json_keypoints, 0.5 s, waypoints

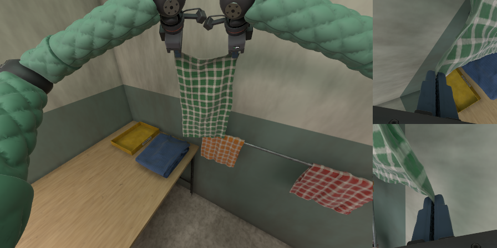R 742 -93 743, 71 -20 -68, 69 4 72, 2. L 729 123 744, 72 4 -70, -70 -4 -72, 2. Base. Head 8 35. Camera 155 11 821, 81 11 -58, 14 -99 0
{"right": {"points": [657.1, -68.9, 824.4, 734.6, -93.5, 735.5, 749.8, -92.7, 751.3]}, "left": {"points": [643.1, 118.4, 827.3, 721.4, 123.0, 735.9, 736.6, 123.9, 751.6]}, "base": [0.0, 0.0, 0.000], "head": [0.138, 0.610]}

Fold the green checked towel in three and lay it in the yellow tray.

{"right": {"points": [656.5, -66.7, 824.6, 734.8, -91.4, 736.4, 748.6, -90.6, 750.8]}, "left": {"points": [642.7, 120.6, 827.6, 721.6, 125.2, 736.8, 735.5, 126.1, 751.1]}, "base": [42.3, 49.6, 0.308]}
